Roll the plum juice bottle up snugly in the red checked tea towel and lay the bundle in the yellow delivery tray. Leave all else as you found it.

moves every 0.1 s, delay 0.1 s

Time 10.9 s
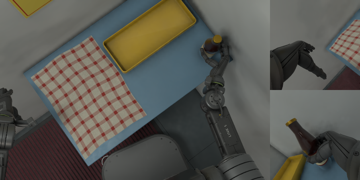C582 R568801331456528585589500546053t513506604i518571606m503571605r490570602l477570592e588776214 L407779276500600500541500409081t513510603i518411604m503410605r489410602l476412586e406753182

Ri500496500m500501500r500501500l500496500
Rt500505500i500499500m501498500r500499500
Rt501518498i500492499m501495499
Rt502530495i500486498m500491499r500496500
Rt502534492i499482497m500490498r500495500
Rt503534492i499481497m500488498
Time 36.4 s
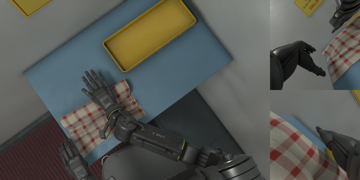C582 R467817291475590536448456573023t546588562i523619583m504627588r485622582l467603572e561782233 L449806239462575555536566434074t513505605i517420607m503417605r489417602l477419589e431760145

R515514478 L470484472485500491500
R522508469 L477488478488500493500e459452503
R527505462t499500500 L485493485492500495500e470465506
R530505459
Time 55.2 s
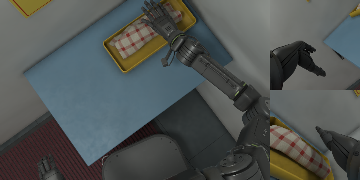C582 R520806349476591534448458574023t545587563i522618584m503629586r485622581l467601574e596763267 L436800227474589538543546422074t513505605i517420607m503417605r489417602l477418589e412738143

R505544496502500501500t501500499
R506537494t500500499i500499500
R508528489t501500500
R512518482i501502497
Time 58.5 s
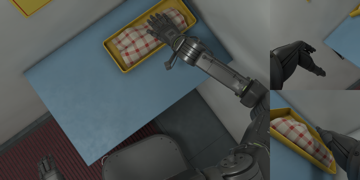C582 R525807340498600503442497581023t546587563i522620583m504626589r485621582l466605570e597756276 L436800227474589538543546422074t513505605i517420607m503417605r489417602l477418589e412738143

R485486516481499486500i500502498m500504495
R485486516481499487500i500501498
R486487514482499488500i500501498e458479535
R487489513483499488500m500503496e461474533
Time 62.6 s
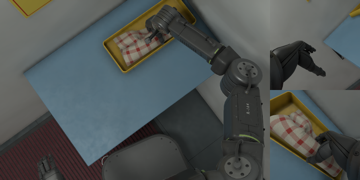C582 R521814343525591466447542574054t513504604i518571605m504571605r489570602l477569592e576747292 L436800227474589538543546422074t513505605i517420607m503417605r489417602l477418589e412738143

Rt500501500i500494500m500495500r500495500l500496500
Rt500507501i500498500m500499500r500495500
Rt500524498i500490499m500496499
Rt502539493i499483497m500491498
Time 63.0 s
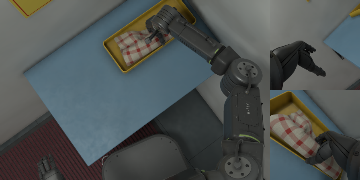C582 R521814343525591466447542574054t513502604i518569605m504569605r489567603l477565592e576747292 L436800227474589538543546422074t513505605i517420607m503417605r489417602l477418589e412738143

Rt503545488i499478496m500489497
Rr501494499
Rt503544488m500488497
Ri500477495l500499500
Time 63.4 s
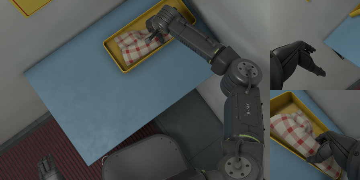C582 R521814343525591466447542574052t514505605i517569605m503569605r489568603l477565592e576747292 L436800227474589538543546422074t513505605i517420607m503417605r489417602l477418589e412738143

Rt503545487i500475495m501485497l500497500
Rt503546486
Rl500497500
Ri499474495m500485497l500497500
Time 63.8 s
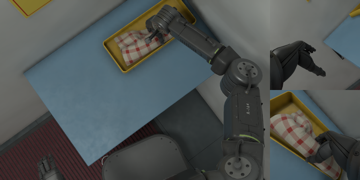C582 R521814343525591466447542574052t515504605i518569605m503568605r490568602l477564592e576747292 L436800227474589538543546422074t513505605i517420607m503417605r489417602l477418589e412738143

hold
R500500499501500501500i499474494
R501497499504500502500m501485496
R501493500507500505500t502547485
R501487500511500508500l500497500
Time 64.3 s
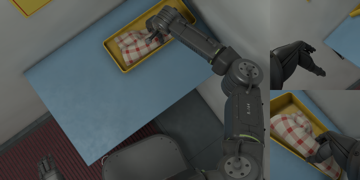C582 R521813343524591467447540574051t515504605i518569605m503568605r490567602l477563592e577747292 L436800227474589538543546422074t513505605i517419607m503417605r489417602l477418589e412738143

R501482499515500510500 Li500498499
R502482497518499512500 Li500498499
R503482496519499514500t502547485i499473494m500484496
R503484495520499515500l500498500
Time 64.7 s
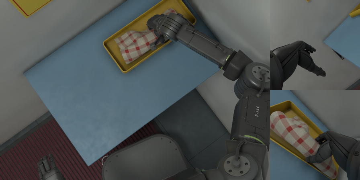C582 R521808344511598486442518579051t515505605i517569605m503568605r490567602l477561592e589747288 L436800227474589538543546422074t513505605i517421607m503417605r489417602l477418589e412738143

R503486494520499515500
R504488493520499515500 Li501496498
R504489493520499515500r500494499
R504490493520499515500
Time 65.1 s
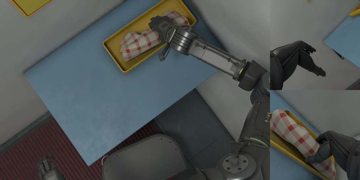C582 R522804343495600508441491580051t515505605i516569605m503568605r490566602l477560592e600747281 L436800227474589538543546422074t513505605i518421607m503417605r489417602l477418589e412738143

R504490493519499515500
R504492493518499513500t502537485i501477493m501486497r500496499l500498500
R503494494516499512500t500507498i501490498m500493500r500497500l500492500
R503498496513499509500t499497503i500493499m500497501r500499500l500491500
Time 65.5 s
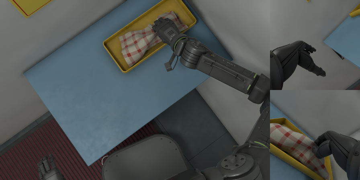C582 R522801342479594527443466575000t515542597i517551603m503551602r490560601l477558592e606751273 L436800227474589538543546422074t513505605i518420607m503417605r489417602l477418589e412738143

R502499497510499507500t498490506i500497501m500500502l500492500
Rt497485507i500500501m500501502r500501501l500494500
Rt498486505i500501501m500501502r500501501
R501501499i500501501m500500501l500497500
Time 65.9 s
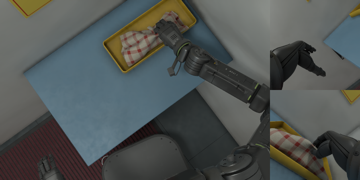C582 R522800341473590535445456571009t513528604i518550605m503551605r490560602l477548592e607754268 L436800227474589538543546422074t513505605i518420607m503417605r489417602l477418589e412738143

Rt500497500m500499500l500498500
Rt500499500i500503500m500503500r500495500l500502500
Rt500494500i500509500m500508500r500499500l500512500
Rt500492501i500511500m500511500r500502500l500514500
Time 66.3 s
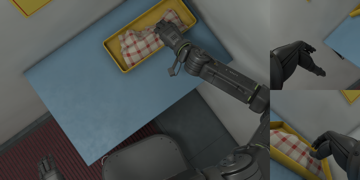C582 R523800341473590535445456571016t513524604i517553605m503553605r490558602l477550592e607754268 L436800227474589538543546422074t513505605i518420607m503417605r489417602l477418589e412738143

Rl500510500
Rr500503500l500507499
hold
Rt500499500i500501500r500501500l500504500
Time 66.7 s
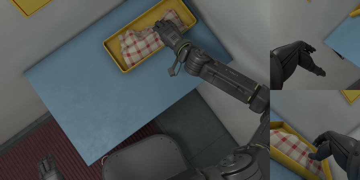C582 R523800341473590535445456571031t512517605i517561605m503562605r490562602l477562592e607754268 L436800227474589538543546422074t513505605i518420607m503417605r489417602l477418589e412738143

R500500500498500499500t500494500i500506500m500506500r500506500l500506500
R500500500496500497500t500488500i500512500m500512500r500512500l500512500
R499499501492500494500t500483500i500516500m500516500r500514500l500513499
R499498502490501492500t500481500i500518500m500518500r500518500l500513497
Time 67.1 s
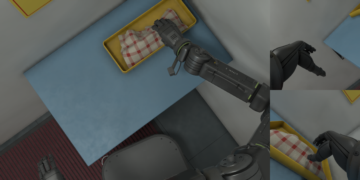C582 R523800341476592532444460573052t512507605i517572606m503572605r490572603l477575592e607753270 L436800227474589538543546422074t513505605i518420607m503417605r489417602l477418589e412738143

R498497503487501490500t500486499i500513500m500513500r500514500l500509496
R499497504485501489500m500508500l500507497
R498497504483501488500
R498497504482500487500 Li500497499
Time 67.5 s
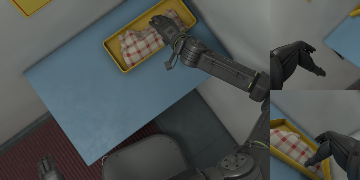C582 R522799342485597520442475577078t512494604i518585605m503585605r489586603l477582589e605748276 L436800227474589538543546422074t513505605i518419607m503417605r489417602l477418589e412738143

R498497504482500487500
R498496504482500487500
R498497504482501488500
R498497504483501488500
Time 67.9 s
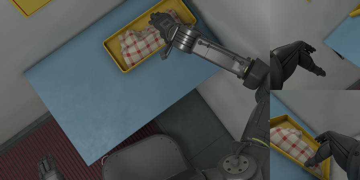C582 R522798343502600498440503580079t512493604i518585606m503586605r489586603l477585587e598743286 L436800227474589538543546422074t513505605i518420607m503417605r489417602l477418589e412738143

R498497504483501488500
R498498504484500488500
R498503503487500490500
R499509501490500493500
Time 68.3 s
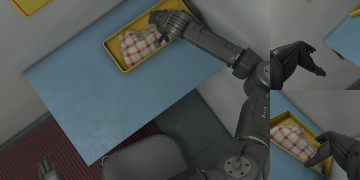C582 R522798344514597480443525578079t512493604i518585606m503586605r489586603l477585587e590742291 L436800227474589538543546422074t513505605i518420607m503417605r489417602l477418589e412738143

R500514499
R501517498497500498500
R502519498
R502520498
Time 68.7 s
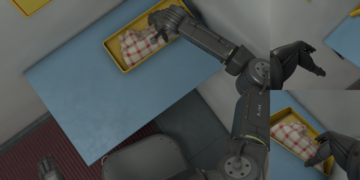C582 R522802344518595475444531577079t512493604i518585606m503586605r489586603l477585587e586743292 L436800227474589538543546422074t513505605i518420607m503417605r489417602l477418589e412738143

R501521499
R500521500
R501521499
R501520498
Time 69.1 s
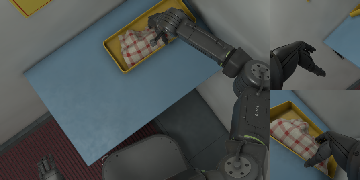C582 R522809344518595475444531576079t512493604i518585606m503586605r489586603l477585587e584746291 L436800227474589538543546422074t513505605i518420607m503417605r489417602l477418589e412738143

R503518496e501501499
R503515495
R503510496
hold
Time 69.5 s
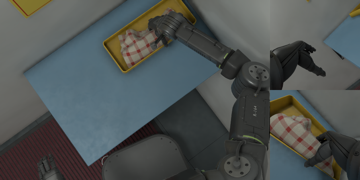C582 R523813343518595475444531577079t512493604i518585606m503586605r489586603l477585587e584747290 L436800227474589538543546422074t513505605i518420607m503417605r489417602l477418589e412738143

hold
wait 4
R501501500i500501499
hold
Li500498499
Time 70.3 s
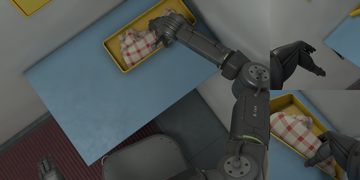C582 R523814343518595475444531577079t512493604i517585606m503586605r490586603l477585587e584747290 L436800227474589538543546422074t513505605i518419607m503417605r489417602l477418589e412738143

Li500498499
Ri501502498 Li500498499
Ri501503498
Ri501504497 Li500496498
Ri500505497 Li500496498
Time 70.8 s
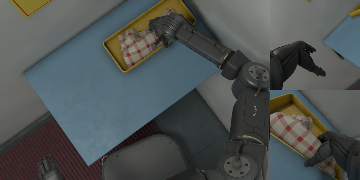C582 R523814343518595475444531577079t512493604i518584606m503586605r490586603l477585587e584747290 L436800227474589538543546422074t513505605i518421607m503417605r489417602l477418589e412738143

Ri500505497 Li500496498
Ri500502500
Ri500498502
hold
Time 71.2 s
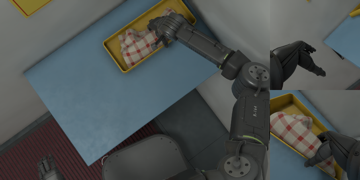C582 R523814343518595475444531577080t512493604i518589604m503586605r490586603l477585587e584747290 L436800227474589538543546422074t513505605i517421607m503417605r489417602l477418589e412738143

R500499501501500500500
R497495504502500501500
R494494508503500502500
R492496510506500504500
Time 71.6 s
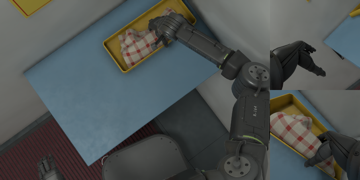C582 R523814343518595476444530577080t512493604i518586605m503586605r490586603l477585587e584747290 L436800227474589538543546422074t513505605i517420607m503417605r489417602l477418589e412738143

R493502509509501506500
R496508506512501508500
R499511503513500509500
R500510501511500509500
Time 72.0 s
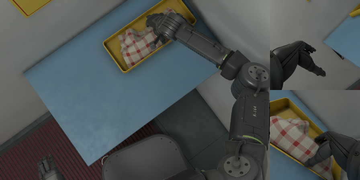C582 R520813346513598483443521579080t512493604i518586605m503586605r490586603l477585587e584748289 L436800227474589538543546422074t513505605i517420607m503417605r489417602l477418589e412738143

R502512498509500507500
Rt501506502
Rt502509503
Rt503511504
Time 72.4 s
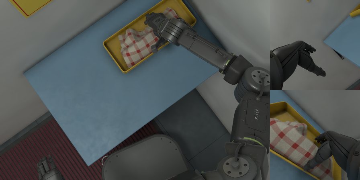C582 R519813347506600492442510581080t510486602i518586605m503586605r490586603l477585587e587749288 L436800227474589538544546423074t513505605i517420607m503417605r489417602l477418589e412738143

R504513498t504514504
Rt504516505
Rt504517505
Rt504518506
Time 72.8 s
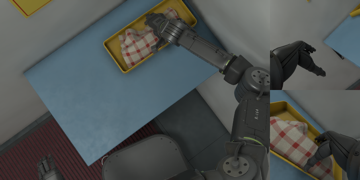C582 R519814347506600492442510581080t511486601i518586605m503586605r490586603l477585587e587749287 L436800227474589538544546422074t513505605i517420607m503417605r489417602l477418589e412739143

Rt504519506
Rt505519506
Rt505521506
Rt506522505
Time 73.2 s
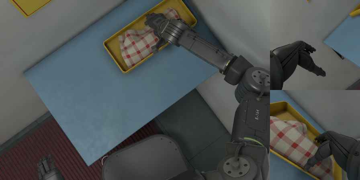C582 R519813347506600492442510581080t511487602i518586605m503586605r490586603l477585587e587749288 L436800227474589538543546422074t513505605i517420607m503417605r489417602l477418589e412738143

R503513499503500502500t506524505
Rt506525505
Rt506526505 Li500497499
R503512499t506522504i500503499m500504500r500504500l500503498
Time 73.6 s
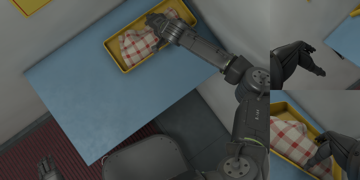C582 R519813347506599492441510580080t511487602i518586605m503586605r490586603l477585587e587749288 L436800226474589538543546423074t513505605i517420607m503417605r489417602l477418589e412738143

R503506499505500504500
R502499500508500506500i500503499
R501493501510500507500t506521504
R498489504510500507500
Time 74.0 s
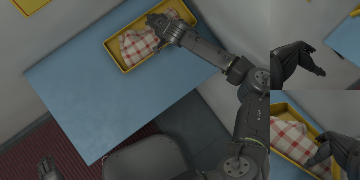C582 R520812347503600496441505580079t515498605i518589604m503590605r489590603l477585587e590749286 L436800227474589538543546422074t513505605i517420607m503417605r489417602l477418589e412739143

R496487507510501507500t501506501
R494486508508501506500t499497500
R492489509t498492499
R492491511503500502500t498492499
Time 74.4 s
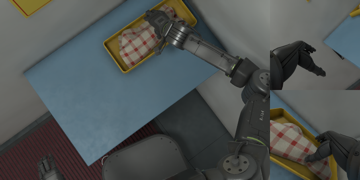C582 R518807350497600505441494581076t516501606i518589604m503590605r489590603l477586587e592749285 L436800227474589538543546422074t513505605i517420607m503417605r489417602l477418589e412738143

R491493513t498492498
R492495513t498493498
R492495512t498495498
R495496508500500500500t498496499
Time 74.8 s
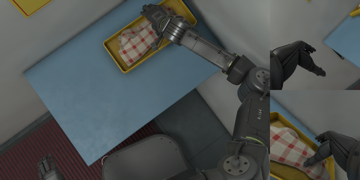C582 R515805353496600506441493581080t514491604i518589604m503590605r489590603l477586587e589748287 L436800227474589538543546422074t513505605i517420607m503417605r489417602l477418589e412738143

R500495500498500499500
R506497492495500497500
R510503485493500495500t500501500
R512510483492500494500
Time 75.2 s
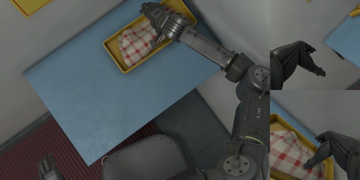C582 R516804353499600502441498581080t512489603i518589604m503590605r489590603l477586587e588747288 L436800227474589538543546422074t513505605i517420607m503417605r489417602l477418589e412738143

R510515484492500494500
R509515487493500495500
R506511492
R503506496
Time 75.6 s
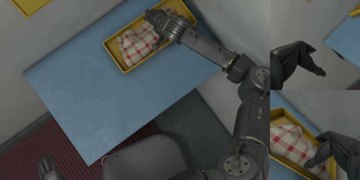C582 R519808349504600495441507581080t512490603i518589604m503590605r489590603l477587586e589747288 L436800227474589538543546422074t513505605i517420607m503417605r489417602l477418589e412738143

R501503499499500499500
hold
hold
hold
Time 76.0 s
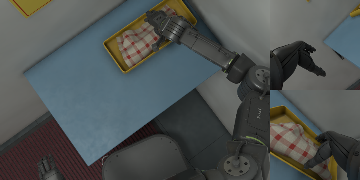C582 R519809348505600493441509581080t512490603i518589604m503590605r489590603l477587586e588748288 L436800227474589538543546422074t513505605i517420607m503417605r489417602l477418589e412738143

Li500497499
R501500499
hold
hold
hold
hold
hold
hold
hold
hold
hold
hold
hold
hold
R500501499
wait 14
Li500498499
Li500498499
hold
hold
hold
hold
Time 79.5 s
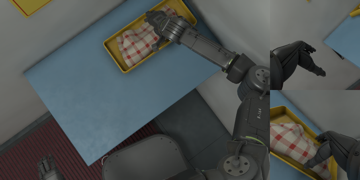C582 R519809348505600493441509581080t512490603i518589604m503590605r489590603l477587586e589748288 L436800227474589538543546422074t513505605i518420607m503417605r489417602l477418589e412738143

hold
hold
hold
hold
hold
hold
Li501496498
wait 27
Li500498499
Li500498499
Li500497499
hold
hold
hold
hold
hold
hold
hold
hold
hold
hold
hold
hold
hold
R502500498502500501500t500503501i500499500m500499500r500499500l500499501
R503499495503500503500t500510502i500494501m500493500r500493500l500496502
R505497493506500504500t500509501i500493501e517495495
R506496491507500505500t500514502i500494502m500498500r500494499l500497502
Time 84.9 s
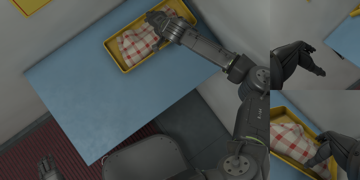C582 R519808347504600495441506581078t513495604i518585605m503586605r490586603l477584588e591747287 L436800227474589538543546422074t513505605i518420607m503417605r489417602l477418589e412738143

R506496490507500505500t500502500i500498500m500499500r500500499l500501499
R505498491505500504500t500501500i500497500m500499500r500496500l500499501
R503503494503500503500t501514500i500492501m500494500l500497502
R501508497501500501500t500499500i500501500m500498500r500497500
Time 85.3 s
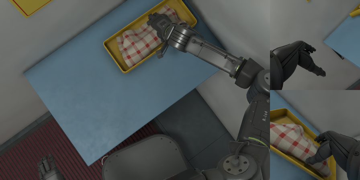C582 R521807345499600502441498581068t513501605i518581606m503584605r490583602l477582589e595747285 L436800227474589538543546422074t513505605i518420607m503417605r489417602l477418589e412738143

R500511500498500499500t500502500i499500500m500499500r500499500
R499512501496500497500t500491499i500501499m500498500
R499511501495500496500t500495499
R499510501495500496500
